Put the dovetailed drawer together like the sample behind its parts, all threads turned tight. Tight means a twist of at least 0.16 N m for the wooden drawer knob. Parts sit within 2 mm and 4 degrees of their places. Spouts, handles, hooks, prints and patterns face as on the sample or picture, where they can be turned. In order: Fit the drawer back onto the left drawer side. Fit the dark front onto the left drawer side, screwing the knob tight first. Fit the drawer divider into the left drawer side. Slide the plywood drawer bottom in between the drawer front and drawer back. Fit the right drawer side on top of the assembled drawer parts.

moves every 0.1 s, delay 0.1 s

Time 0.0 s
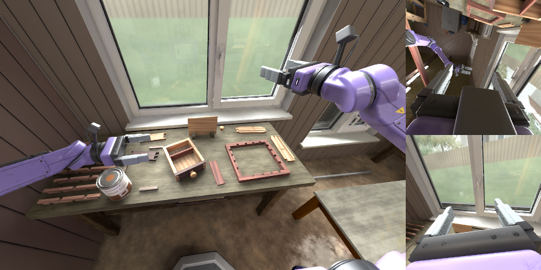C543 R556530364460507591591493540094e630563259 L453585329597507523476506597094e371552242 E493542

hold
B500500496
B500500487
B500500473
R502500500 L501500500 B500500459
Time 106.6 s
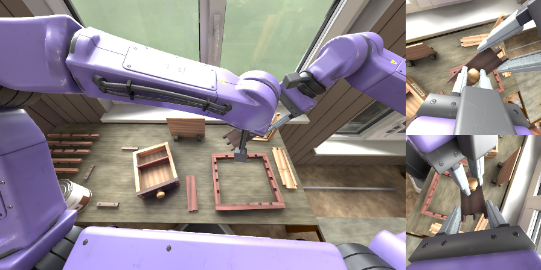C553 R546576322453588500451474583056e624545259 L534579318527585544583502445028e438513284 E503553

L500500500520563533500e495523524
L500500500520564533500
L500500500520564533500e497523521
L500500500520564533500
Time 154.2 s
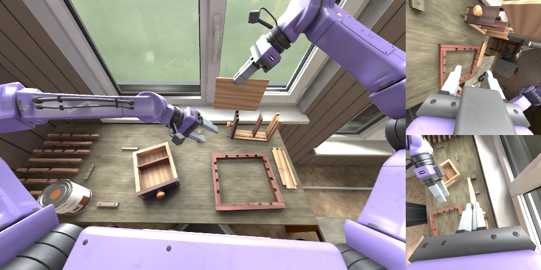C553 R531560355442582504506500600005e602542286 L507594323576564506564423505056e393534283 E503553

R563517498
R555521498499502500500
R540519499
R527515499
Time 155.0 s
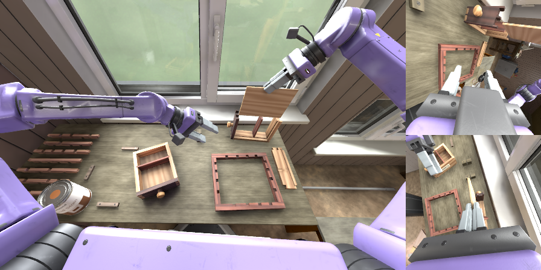C553 R556569355443582505509500600005e615547276 L507594323576564506564424505056e393534283 E503553

R500500500
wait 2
R500501500
R500503500
R500507500
R500510499
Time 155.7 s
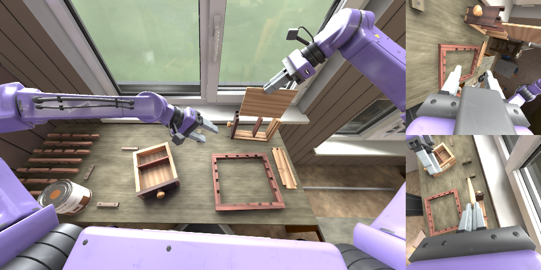C553 R556569355443582505509500600005e615548276 L507594323576564506564424505056e393534283 E503553

R500512499
R500513499
R500511500
R500509500
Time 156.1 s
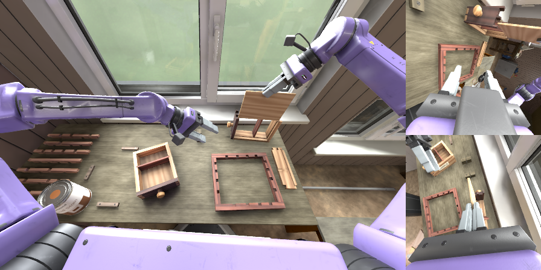C553 R556574354443582505509500600005e616550276 L507594323576564506564424505056e393534283 E503553

R500506500
hold
hold
hold
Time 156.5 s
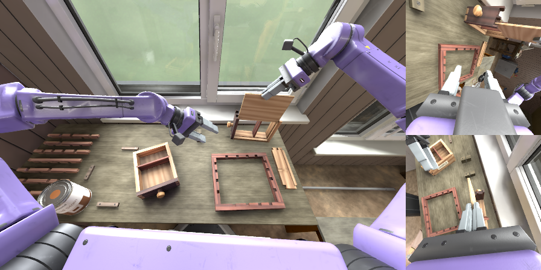C553 R556575354443582505509500600005e617550275 L507594323576564506564424505056e393534283 E503553

hold
R500504500
R500509500
R500517500
R500525500
R500533500
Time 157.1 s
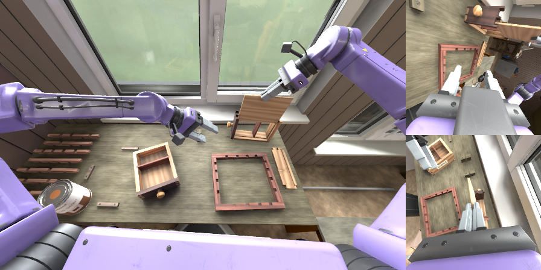C553 R556578354443582505509500600005e617551275 L507594323576564506564424505056e393534283 E503553

R500538500
R500541500
R500542500
R501541499
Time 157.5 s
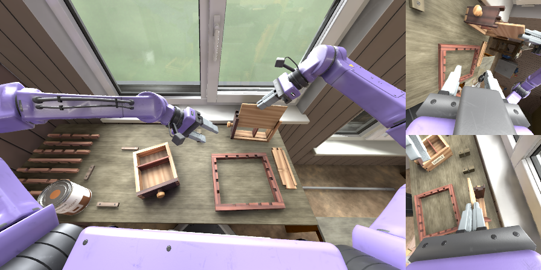C553 R556589355443582505509500600005e619555275 L507594323576564506564424505056e393534283 E503553

R501539499500501500500
R500534499
R500528500
R500521500
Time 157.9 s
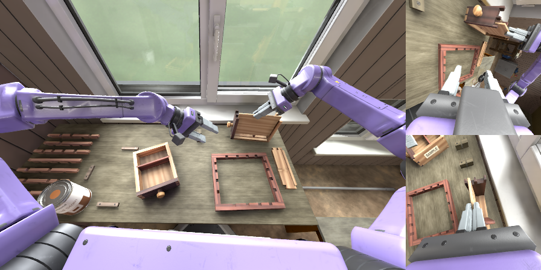C553 R556602354443582506510500600005e620560274 L507594323576564506564424505056e393534283 E503553

R500514500
R500508500
R500505500
R500503500
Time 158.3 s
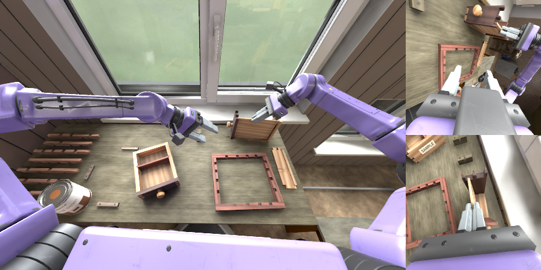C553 R556608355443582506510500600005e620562274 L507594323576564506564424505056e393534283 E503553

hold
hold
R500502500500500500513
hold
hold
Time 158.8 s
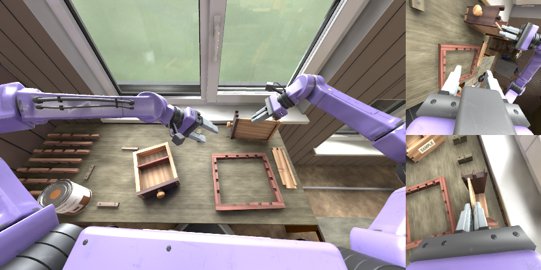C553 R556609355443582506510500599018e620562274 L507594323576564506564424505056e393534283 E503553

hold
hold
R502497500
R504494499
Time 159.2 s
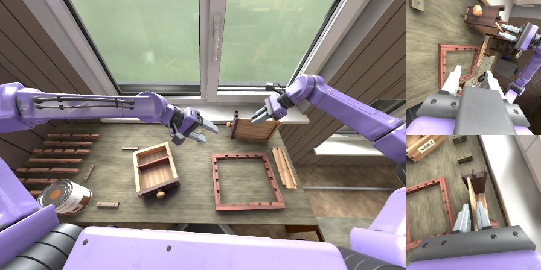C553 R556609355443582506510500600018e620562274 L507594323576564506564424505056e393534283 E503553

R508487499
R512482498
R514479498
R515479498
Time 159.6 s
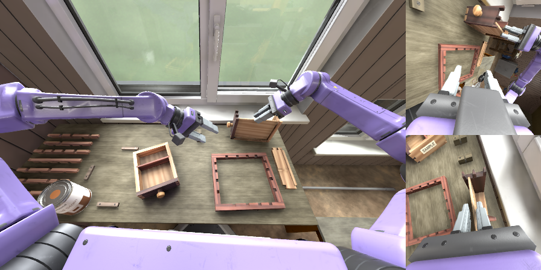C553 R559605354443582506510500599018e621561273 L507594323576564506564424505056e393534283 E503553

R513482499
R510486499
hold
R502496500
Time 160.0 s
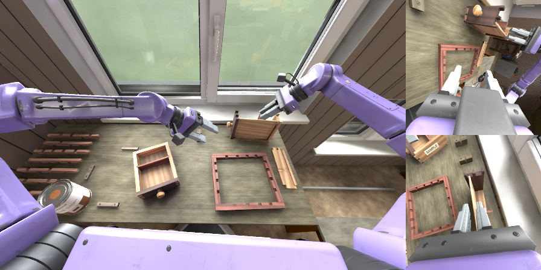C553 R563599354443582506510500599018e622559272 L507594323576564506564424505056e393534283 E503553

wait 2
R500500500
hold
B499500496
B495500486
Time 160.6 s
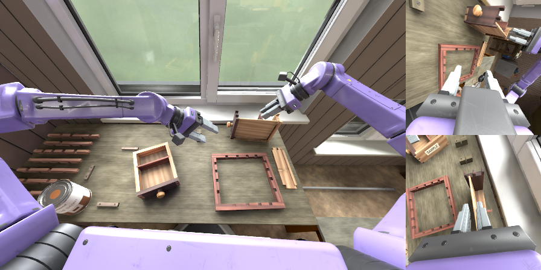C553 R563598354443582506510500600018e622559271 L507594323576564506564424505056e393534283 E503553

B490500469
R502499498 B485501452
L502499498 B482501439
B478501430
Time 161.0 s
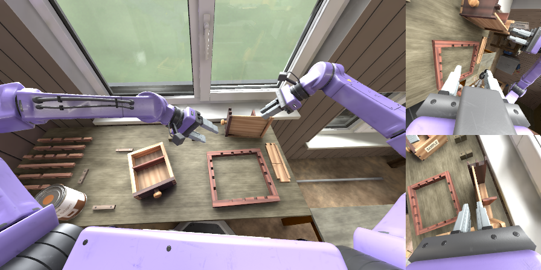C553 R563599354443582506510500600018e622559271 L507594323576564506564423505056e394534283 E503553

R501500499 B476502425
B476502422
B477502425
B479501434
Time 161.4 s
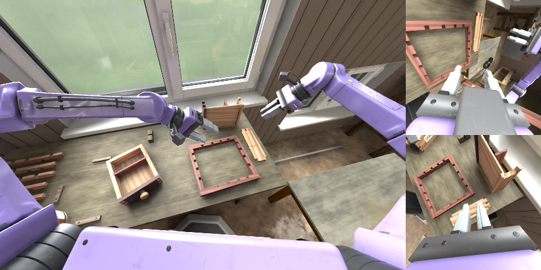C553 R564598354443582506510500599018e622559271 L507594323576564506564424505056e394534283 E503553

B482501444
B486501457
R498500501 B491501471
hold
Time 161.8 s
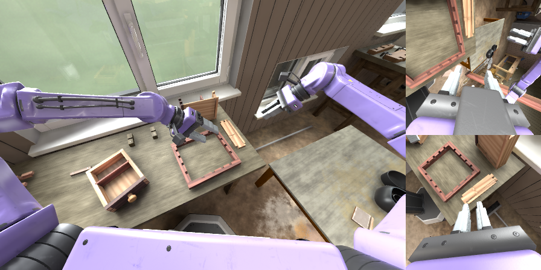C553 R564598354443582506510500599018e622559271 L507594323576565506564424505056e394534283 E503553

R497500502 L498500501
hold
hold
hold
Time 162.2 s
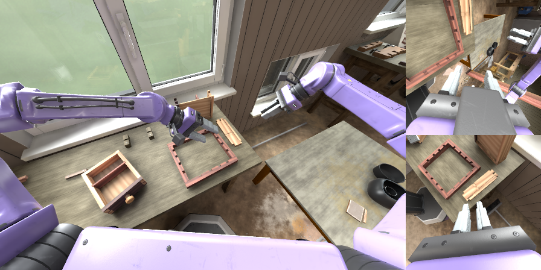C553 R563598354443582506510500600018e622559271 L507594323576564506564424505056e394534282 E503553

hold
hold
R499500500500500500540
R498502500500502500540
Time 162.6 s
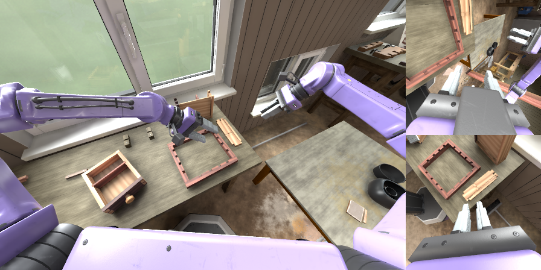C553 R563598354443582506510500600018e622559271 L507594323576564506564424505056e393534283 E503553

R495506500500505500540
R491512500501511501517
R487517500501516501500
R483521500501520502500
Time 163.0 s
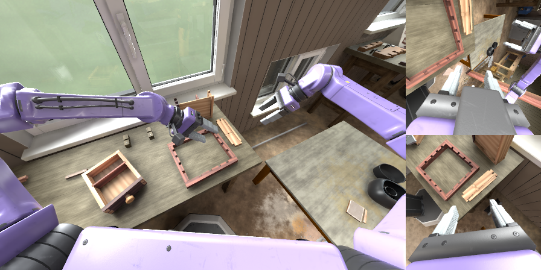C553 R562600354443582508515500599073e622560271 L507594323576564506564424505056e393534283 E503553

R480524500501523502500
R479526501501525502500
R479527501502525502500
R479527500502525502500
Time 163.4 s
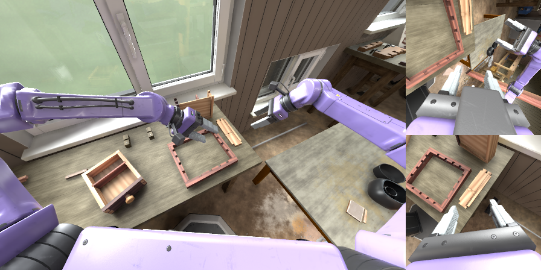C553 R556608354446581523538499593073e625562267 L507594323576564506564424505056e393534283 E503553

R479527500502526502500
R479527500501526502500
R479526500501526503500
R479527499501526503500
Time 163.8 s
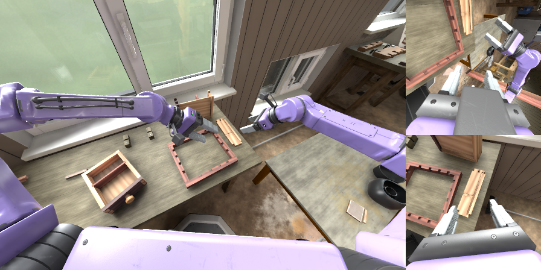C553 R549616354454579539563498578073e625564266 L507594323576564506564424505056e393534283 E503553

R480527499502525503500
R481525499501524502500
R484522499501521502500
R487516500501517501500
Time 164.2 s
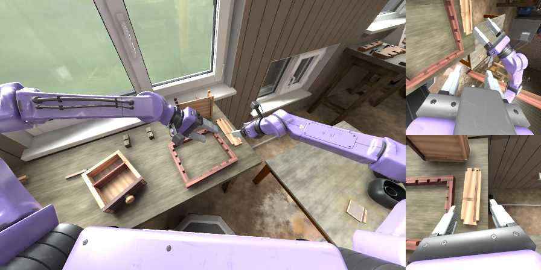C553 R543625354464578552582499558073e623565270 L507594323576564506564424505056e393534283 E503553

R491512499501512501500
R495506500501508501500
hold
R500501500
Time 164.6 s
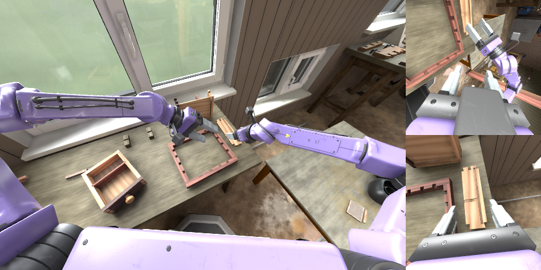C553 R539630354472577558590500543073e620567275 L507594323576564506564424505056e393534283 E503553

hold
hold
R499504501
R498508503
R497514505
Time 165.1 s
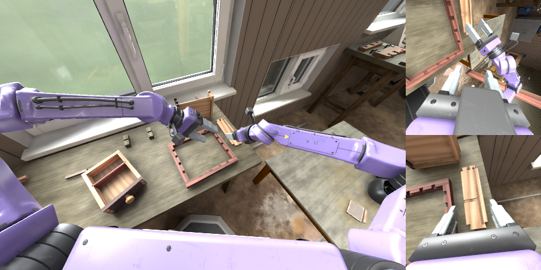C553 R539630354472577558591500542073e620567275 L507594323576564506564424505056e393534283 E503553

R497518507
R497520507
R498519506
R498515504
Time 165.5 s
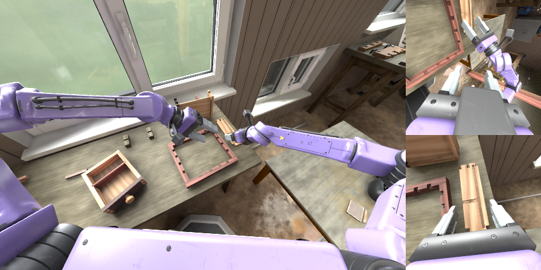C553 R538636356472577558591500543073e619569277 L507594323576564506564424505056e393534283 E503553

R499510502
R499505501
hold
R500501500
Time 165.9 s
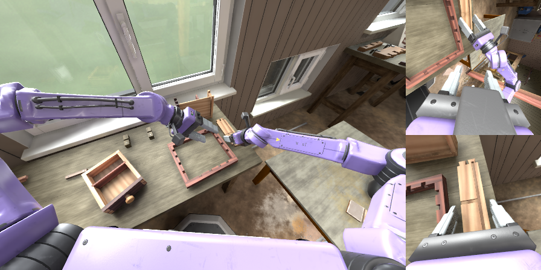C553 R538640357472577558591500543073e617571279 L507594323576564506564424505056e393534283 E503553

hold
R500500500500500499460
R500500500500501499460
R500500500500500500460
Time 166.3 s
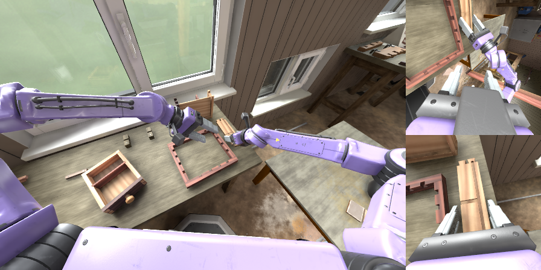C553 R538640357473577558591500542056e617571279 L507594323576564506564424505056e393534283 E503553

R500500500500500500490e501503499
R500500500500500500490e502503498
R500499500500500500490
hold
